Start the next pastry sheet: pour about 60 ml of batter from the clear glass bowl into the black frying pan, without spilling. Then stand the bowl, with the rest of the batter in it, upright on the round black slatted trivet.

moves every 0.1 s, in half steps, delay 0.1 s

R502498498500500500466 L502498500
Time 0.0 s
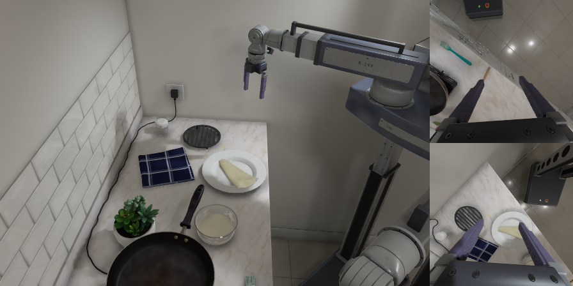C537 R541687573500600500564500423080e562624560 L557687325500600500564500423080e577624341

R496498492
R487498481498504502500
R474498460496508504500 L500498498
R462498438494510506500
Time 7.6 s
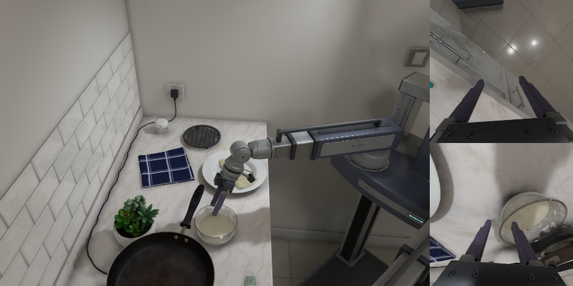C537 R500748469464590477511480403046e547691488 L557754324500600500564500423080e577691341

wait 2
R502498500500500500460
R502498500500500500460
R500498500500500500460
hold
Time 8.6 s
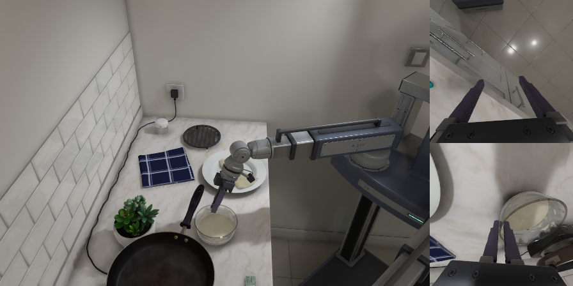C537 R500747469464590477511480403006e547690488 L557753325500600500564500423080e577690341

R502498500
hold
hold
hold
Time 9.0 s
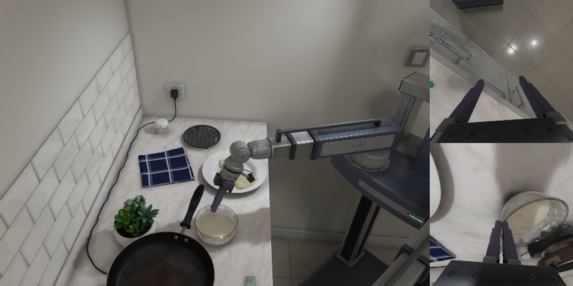C537 R500747469464591478511480403004e547690488 L557753325500600500564500423080e577690341

R502494500 L500496500
R502484500e502488502 L502486500e500488500
R502468500e502472502 L502470500e500472500
R502456500e502460502 L502458500e500460500
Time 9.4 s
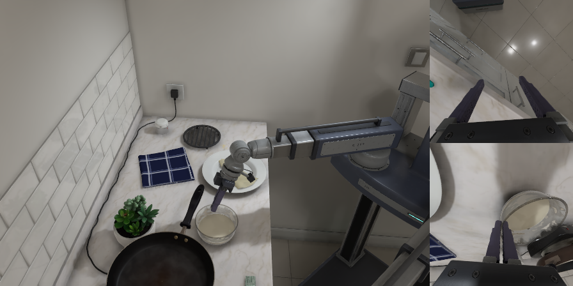C537 R500746469464591478511481402004e547690488 L557752324500600500564500423080e577690341

R504454500e504462504 L502460500e500462500
R502470500e502478504 L502474500e500478500
R502486500496500500500e500494504 Le500494500
Re500502502
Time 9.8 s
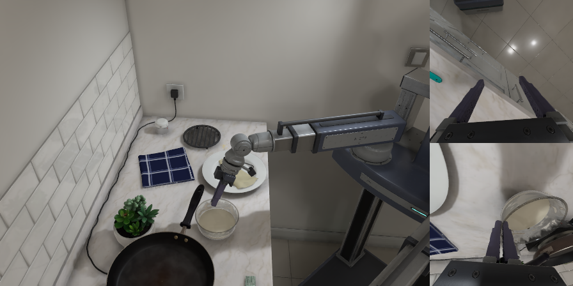C537 R500740469464591478511481403004e547683488 L557745324500600500564500423080e577683341

hold
hold
R506494494
R511494487496500500500
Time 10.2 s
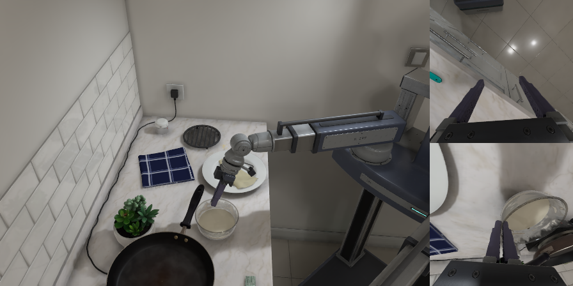C537 R500740469464591478511480403004e547683488 L557746324500600500564500423080e577683341

R517494475
R522496467
R526496461
R524496463
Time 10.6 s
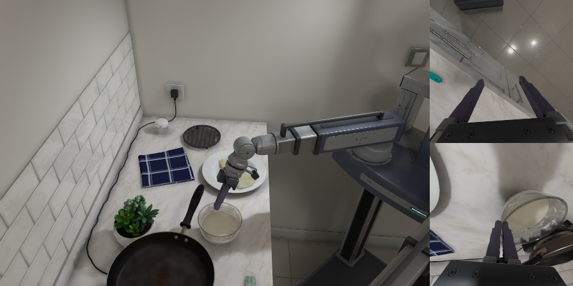C537 R504740463464590477511480403004e551683484 L557746324500600500564500423080e577683341

R520496471
R513496481
R509496490
hold
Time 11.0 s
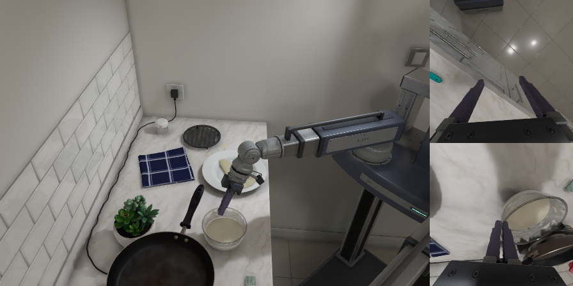C537 R506740459464590477511480403004e553683481 L557746324500600500564500423080e577683341

hold
hold
R502492500 L502496500
R502484500e504490500 L502488500e500490500
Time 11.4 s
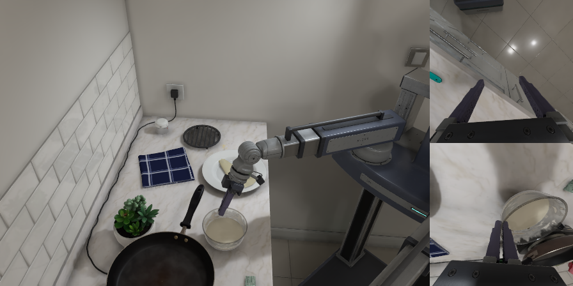C537 R506740459464590477511480403004e553683480 L557746324500600500564500423080e577683341

R502470500e504476500 L502474500e500476500
R502456500e502462500 L502460500e500462500
R502444500e506454502 L502448500e500454500
R502436500e510452505 L502438500e500452500
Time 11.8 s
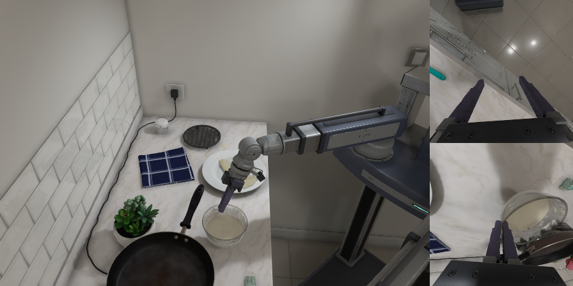C537 R506733459464590477511480403004e553676480 L557739324500600500564500423080e577676340

R504432500e512452505 L502434500e500452500
R504436500e508452502 L502438500e500452500
R502438500e504452500 L502436502e500452500
R502440500e502454500 L502438502e500454500
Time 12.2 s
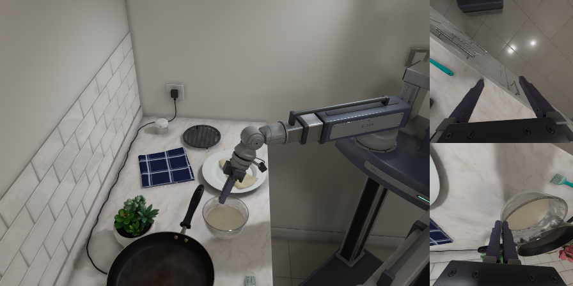C537 R506723459462590476512479403004e554668481 L557730324500600500564500423080e577668340

R502438500e504452500 L502436500e500452500
R502436500e506452502 L502436500e500452500
R502438500e502452500 L502438500e500452500
R502438500e504452500 L502436500e500452500
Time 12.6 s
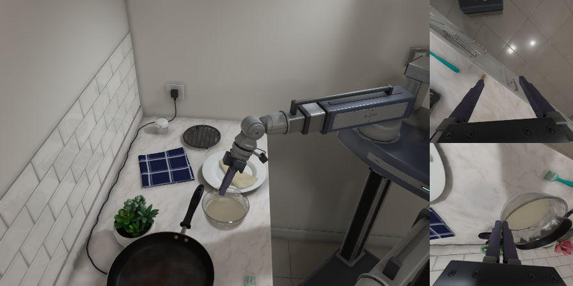C537 R506712459462589476512479403004e554656481 L557719324500600500564500423080e577656341

R504438500e504452500 L502436500e500452500
R504438500e504454502 L502436500e500454500
R502442500e502452500 L502440500e500452500
R502450500e494452496 L502448500e500452500
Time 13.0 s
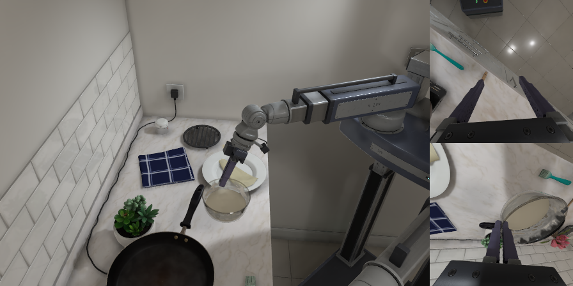C537 R506704459462590476512479403004e554649481 L557710324500600500564500423080e577649340

R502464500e494468496 L502464502e500468500
hold
hold
hold
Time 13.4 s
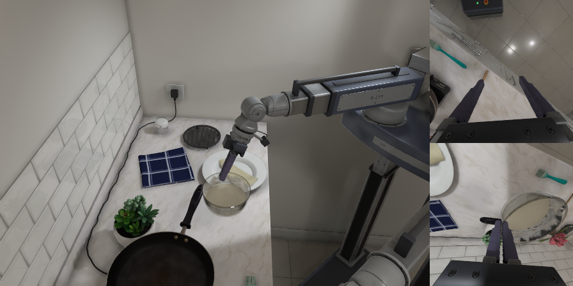C537 R506698459464590477511480403004e553641480 L557704325500600500564500423080e577641341

hold
L502498500
R494494496
R484494491498498500500
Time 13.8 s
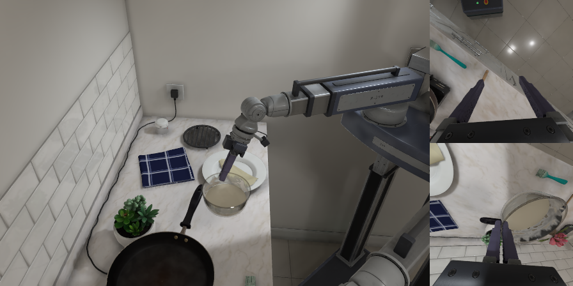C537 R506698458464590477511480403004e553642480 L557705325500600500564500423080e577642341

R467496482498494500500
R451496473498490500500
R434496464496486500500
R424494457496484500500
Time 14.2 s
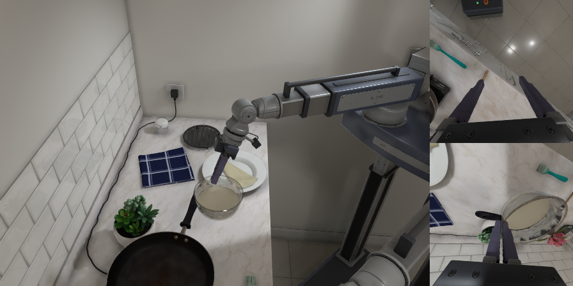C537 R498699454465590476516480403004e546642478 L557705324500600500564500423080e577642341

R416494455498484500500
R413494451498484502500 L502498500
R411496449500482502500
R411498449504482502500
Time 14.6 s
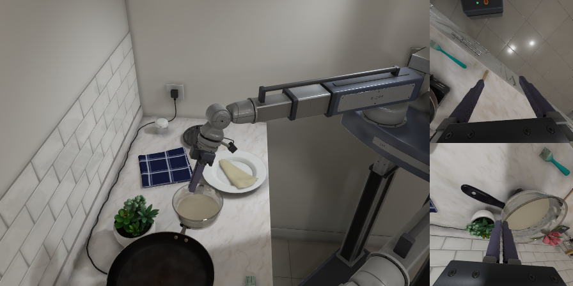C537 R478699443468590472529481406004e522642469 L557705324500600500564500423080e577642341

R411498449510482505500
R413498449512484507500
R415498451516484507500
R421498453517484509500
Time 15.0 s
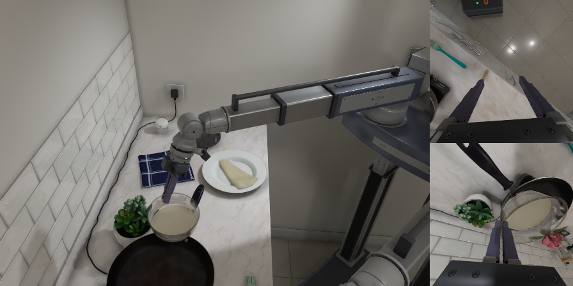C537 R462699434468592476539490409004e508642460 L557705324500600500564500423080e577642341

R432496456519486509500
R446494463519488511500
R464490472519492511500
R479488481517494511500
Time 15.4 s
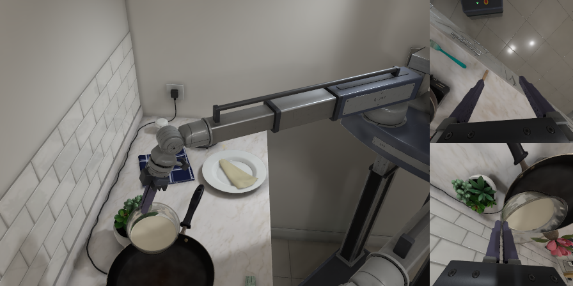C537 R447700425462592489548509413004e495642443 L557705324500600500564500423080e577642341

R495488488517496511500
R502486494516498509500
R506488496514500507500
R506488496512502507500
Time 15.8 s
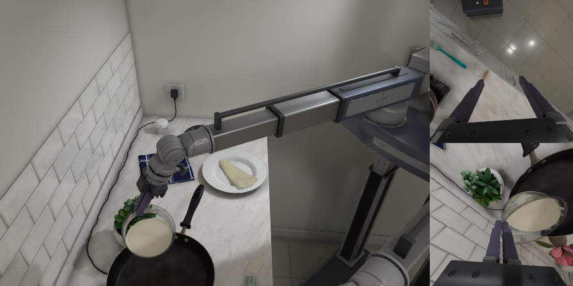C537 R446698423455589499548524416004e497642435 L557705324500600500564500423080e577642341

R506488496510500505500
R508486494510500505500
R508486496510500505500
R508484494510500507500
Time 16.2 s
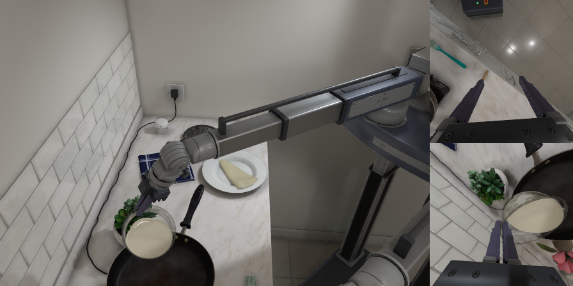C537 R447696422451587507547534418004e500642430 L557705324500600500564500423080e577642341

R506484494510500505500
R506484494510500505500
R506484494510500505500
R508484494510500505500
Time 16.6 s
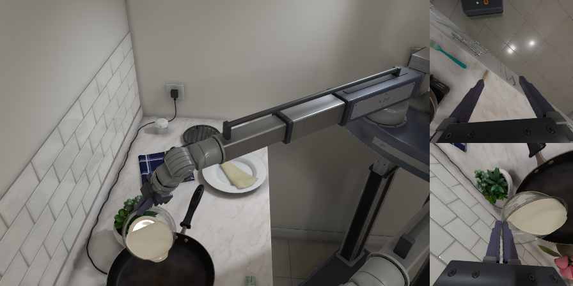C537 R447694421447584514545542421004e502642426 L557705324500600500564500423080e577642341

R508486494508500502500
R506486496506500502500
R506488498504500502500
R506490498504500502500
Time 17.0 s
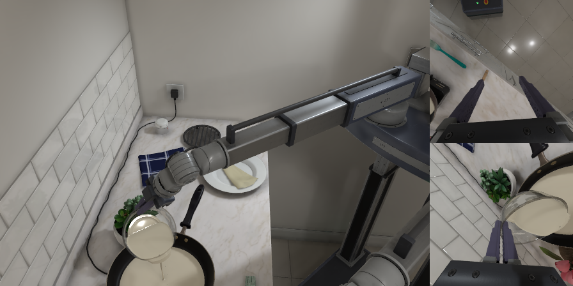C537 R448692420444580520543549424004e505642421 L557705324500600500564500423080e577642341

hold
hold
hold
hold
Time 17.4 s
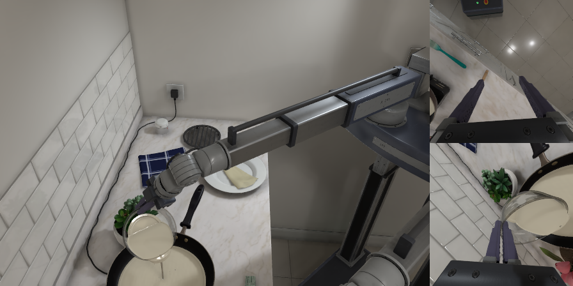C537 R448692420443580521543550425004e505642420 L557705324500600500564500423080e577642341

hold
hold
hold
hold
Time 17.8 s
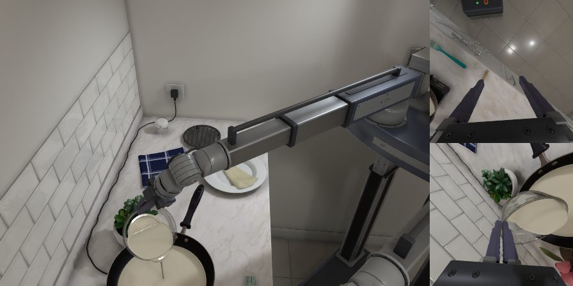C537 R448692420443580521543550425004e505642420 L557705324500600500564500423080e577642341

hold
hold
R502500502494500496500
R500506506490500493500
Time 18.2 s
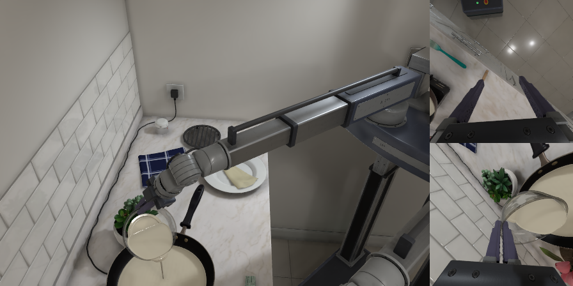C537 R448692420444580520543549424004e505642421 L557705324500600500564500423080e577642341

R497512510483500491500
R497516514477500487500
R497518516471500484500
R495516514469500482500
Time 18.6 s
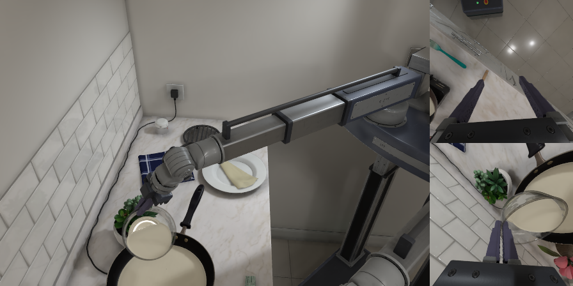C537 R447696422449586510546537419004e502642426 L557705324500600500564500423080e577642341

R497514512467500482500
R497510512467500482500
R497506518467502482500
R496500530469504482500
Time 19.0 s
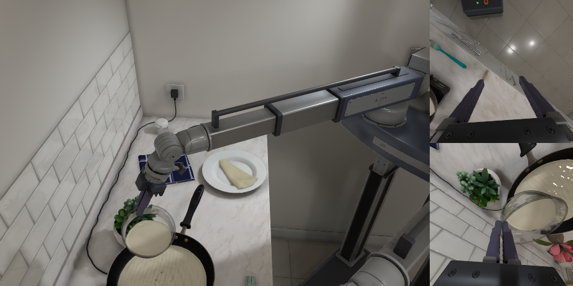C537 R446699424460591491549513414004e495642439 L557705324500600500564500423080e577642341

R493496550469508482500
R492492566471510484500
R491490586475514486500
R490488598477516489500
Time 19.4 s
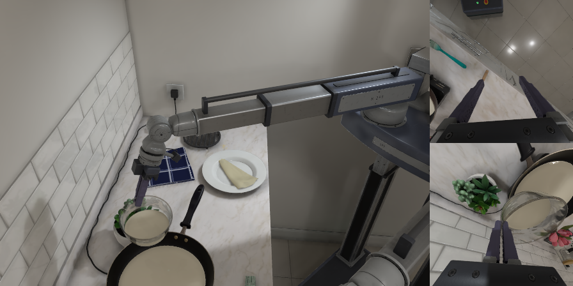C537 R443699437471591472543487411004e486642461 L557705324500600500564500423080e577642341

R490488610482518493500
R493490614486518495500
R497492616492518498500
R499494618496518498500
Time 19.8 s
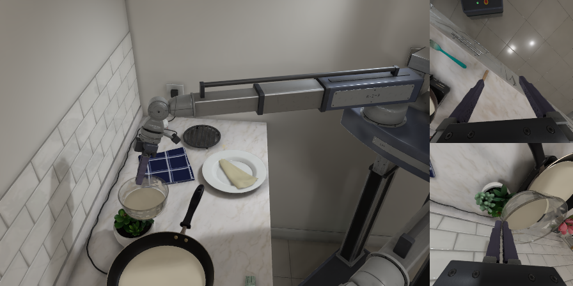C537 R441698456471590467532477408004e485642478 L557705324500600500564500423080e577642341

R501494616498518500500
R505494617498520500500
R509494615498520500500
R511494615500518500500
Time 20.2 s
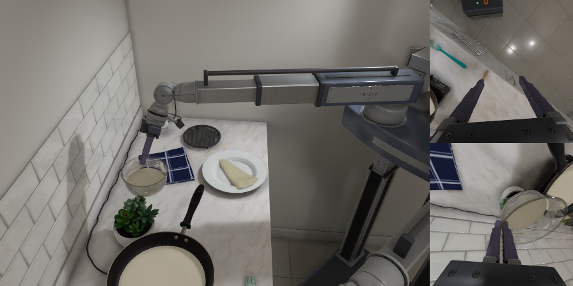C537 R441698480467590471520476405004e487642498 L557705324500600500564500423080e577642341

R513494615500518500500
R517494613498518500500
R522494609498520500500
R526494610498520500500
